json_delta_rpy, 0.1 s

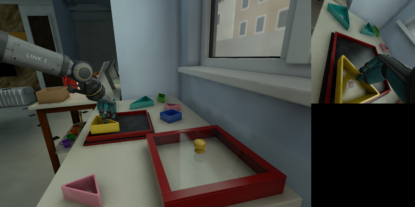R 601 235 858, -10 -4 -99, 76 65 -10, 0, tips 14 32 105, 18 43 106, 3 43 104. Base. Camera 650 -358 1089, 23 93 -29, 96 -26 -5

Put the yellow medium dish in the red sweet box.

{"arm": {"position": {"x": -0.9, "y": -0.7, "z": -4.4}}}
